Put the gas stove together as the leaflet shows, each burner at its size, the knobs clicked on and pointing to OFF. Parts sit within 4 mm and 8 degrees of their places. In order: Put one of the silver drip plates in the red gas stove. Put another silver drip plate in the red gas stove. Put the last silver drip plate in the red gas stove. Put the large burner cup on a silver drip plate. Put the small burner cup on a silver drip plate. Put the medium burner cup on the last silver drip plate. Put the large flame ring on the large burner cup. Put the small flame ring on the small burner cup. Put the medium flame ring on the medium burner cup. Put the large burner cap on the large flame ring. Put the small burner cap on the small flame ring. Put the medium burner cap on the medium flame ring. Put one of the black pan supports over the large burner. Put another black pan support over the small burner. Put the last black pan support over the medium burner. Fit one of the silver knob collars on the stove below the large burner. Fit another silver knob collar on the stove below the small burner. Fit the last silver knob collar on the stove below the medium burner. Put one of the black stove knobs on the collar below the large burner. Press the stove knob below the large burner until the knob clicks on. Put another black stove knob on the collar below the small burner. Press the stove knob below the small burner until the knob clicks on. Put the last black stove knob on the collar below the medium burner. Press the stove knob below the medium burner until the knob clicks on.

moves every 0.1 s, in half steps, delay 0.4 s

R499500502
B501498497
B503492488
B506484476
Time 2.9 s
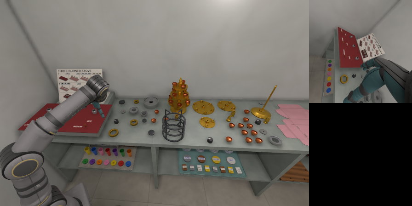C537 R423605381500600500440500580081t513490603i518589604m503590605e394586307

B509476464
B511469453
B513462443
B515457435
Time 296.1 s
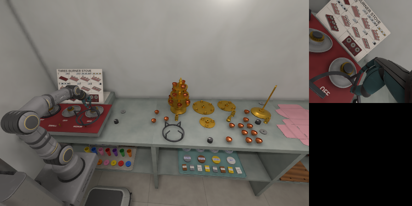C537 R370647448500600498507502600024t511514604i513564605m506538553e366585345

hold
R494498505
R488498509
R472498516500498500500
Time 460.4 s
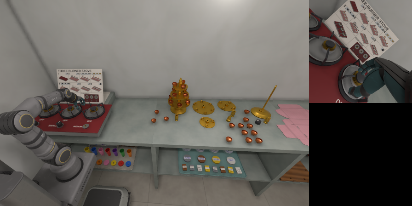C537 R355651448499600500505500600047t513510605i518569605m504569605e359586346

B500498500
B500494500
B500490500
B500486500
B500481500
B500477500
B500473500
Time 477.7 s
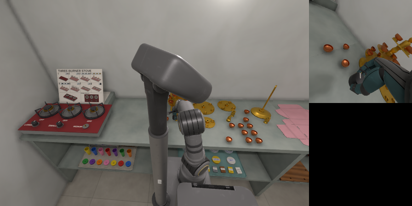C537 R522670434499600500495500600029t513517605i517558605m503559605e526587338

B500571499
B500569499
B500567500
Rt500519496 B500564500
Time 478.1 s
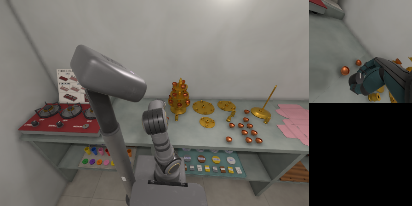C537 R487670437499600500495500600029t513517605i517558605m503559605e486587342

B500562499
B500559499
B500555500
B500551500
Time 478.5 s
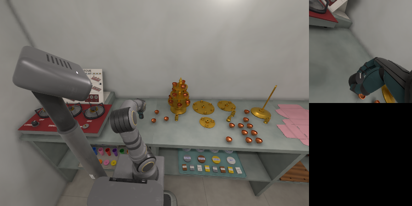C537 R461670440499600500495500600029t513517605i517558605m503559605e464587344

B500548499
B500544499
B500540500
B500536500
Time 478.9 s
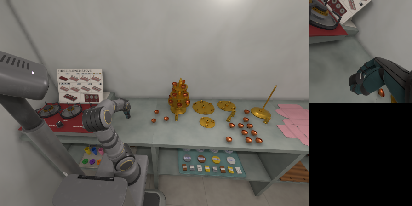C537 R436670442499600500495500600029t512517605i517558605m503559605e438587347

B500531500
B500526500
B500521500
B500517500
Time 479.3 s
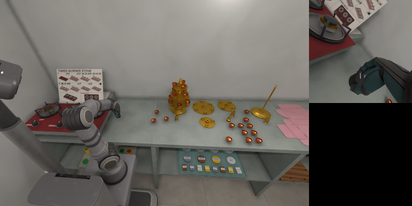C537 R418670444499600500496500600029t512517605i517558605m503559605e419587349

B500512500
B500506500
hold
hold
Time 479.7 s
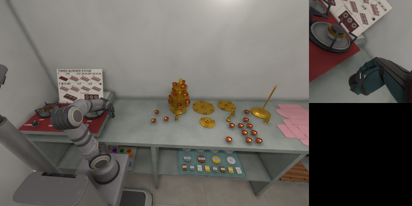C537 R408670445499600500496500600029t512517605i517558605m503559605e408587350

hold
hold
hold
Re517498501
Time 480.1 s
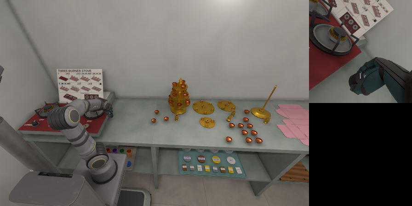C537 R406670445499600500496500600029t512517605i517558605m503559605e404587350

Re527496501
Re532496502
Re527496501
Re524496501
hold
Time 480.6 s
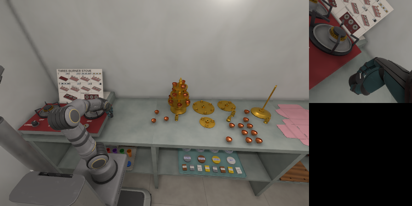C537 R406670445499600500496500600029t512517605i517558605m503559605e405586350

Re519498502
hold
Re520500500
hold
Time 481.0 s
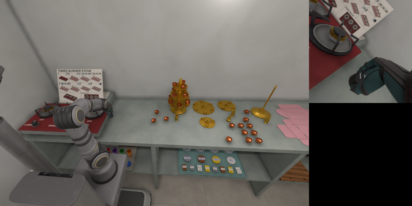C537 R405670445499600500496500600029t512517605i517558605m503559605e410586350

Re517500501
hold
Re514500501
R497498498
